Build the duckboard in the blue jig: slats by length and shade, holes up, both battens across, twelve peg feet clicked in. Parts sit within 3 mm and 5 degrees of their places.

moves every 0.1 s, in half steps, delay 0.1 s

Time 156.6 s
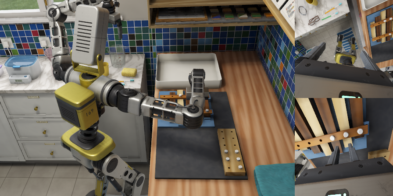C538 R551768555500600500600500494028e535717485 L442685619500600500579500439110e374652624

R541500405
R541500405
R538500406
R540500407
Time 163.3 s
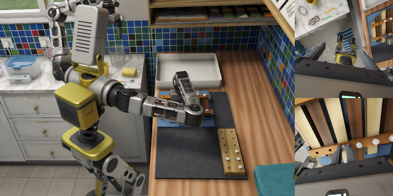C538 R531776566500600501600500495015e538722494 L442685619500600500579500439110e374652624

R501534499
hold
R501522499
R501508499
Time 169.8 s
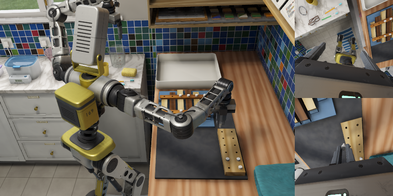C538 R572757519500600499600499494014e523711466 L442685619500600500579500439110e374652624

R444500587
R444500587
R446502588
R446500588
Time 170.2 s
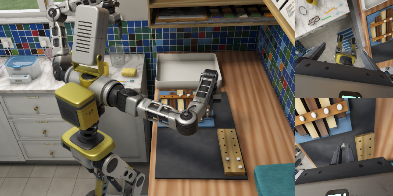C538 R559756539500600500600500494014e529714475 L442685619500600500579500439110e374652624

R443500588
R443500588e530512572
R444500587
R446500588
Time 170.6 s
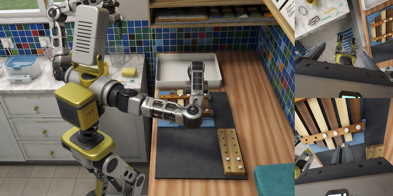C538 R547757559500600500600500494014e537718489 L442685619500600500579500439110e374652624

R444502587
R444502587
R444502587
R444506587e500490588
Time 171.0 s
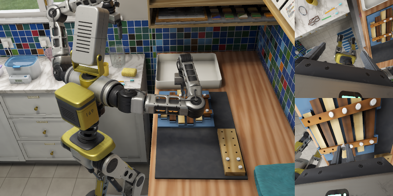C538 R535757578500600499600500494014e541721509 L442685619500600500579500439110e374653624

R447516584e494486585
R452522578e488502580
R466532553
R482536529
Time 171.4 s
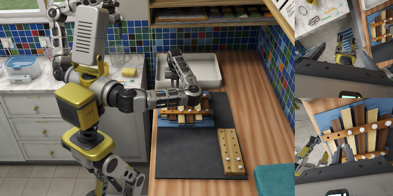C538 R523760597500600499600500494014e539720529 L442685619500600500579500439110e374652624

R492528512
R497516503
R500506500500498500500
hold
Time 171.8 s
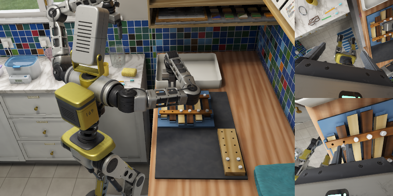C538 R520766601500600500600500494014e538723532 L442685619500600500579500439110e374652624

R501500499
hold
hold
R500506500
R501514499
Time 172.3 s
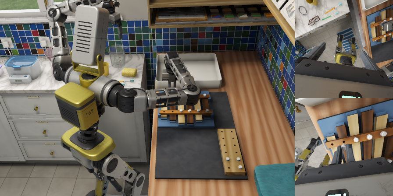C538 R521766601500600500600500495014e538723532 L442685619500600500579500439110e374652624

R503520500
R501522501
R500520500
R499518499
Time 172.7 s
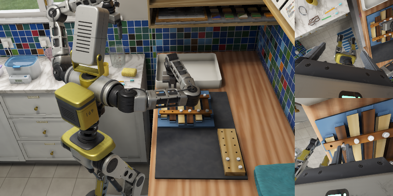C538 R521770601500600500600500495014e538725532 L442685619500600500579500439110e374652624

R500518500
R500520500
R501524499
R501528499
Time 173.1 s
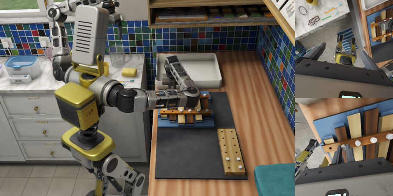C538 R521774601500600500600500495014e538726531 L442685619500600500579500439110e374652624

R501534499
R501534499
R500540497
hold
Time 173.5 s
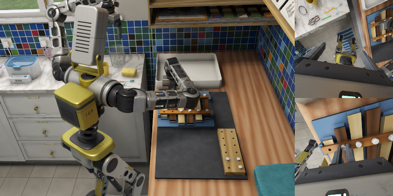C538 R521775601500600501600500495014e538727531 L442685619500600500579500439110e374652624

R500524497
R500508497
R500504497
hold
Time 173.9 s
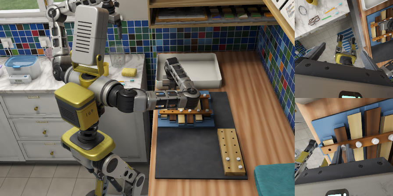C538 R521775601500600501600500495014e538727531 L442685619500600500579500439110e374653624

hold
hold
R500500500500500500500
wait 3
R500500500500500500510
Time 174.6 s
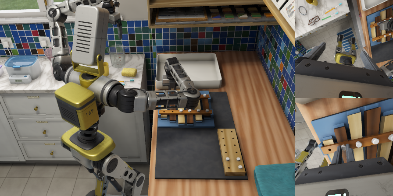C538 R521775601500600500600500495014e538727531 L442685619500600500579500439110e374652624

R500500500500500500508
hold
R503482497
R505460491
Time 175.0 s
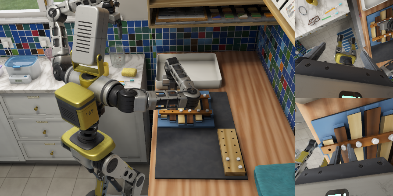C538 R521775601500600500600500495022e538727531 L442685619500600500579500439110e374652624

R516458464
R531472429499500499506
R543484410
R545494404499500501500
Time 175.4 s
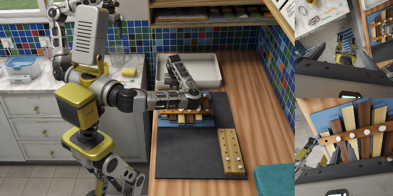C538 R525768593501600500600499495028e540724523 L442685620500600500579500439110e374652624

R545498404
R545500404
R544500405
R544500405
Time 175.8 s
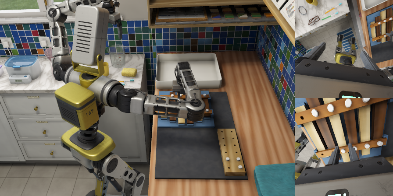C538 R535767571500600500600500495028e539721500 L442685619500600500579500439110e374652624

R545500404
R547500405
R547500405
R544500405
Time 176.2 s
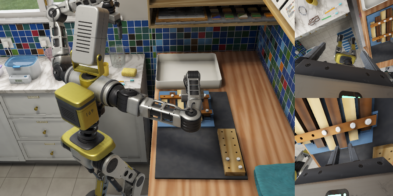C538 R544767550500600500600500495028e532716479 L442685619500600500579500439110e374652624

R544500405
R545500404
R545500404500500500500e456482453
R547500405e456490456
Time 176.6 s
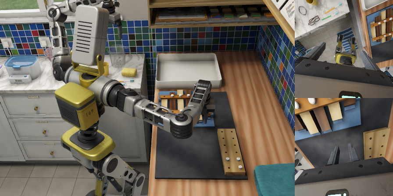C538 R554767528500600500600500495028e521710464 L442685619500600500579500439110e374652624

R544500405
R544502405
R545502404
R545502404
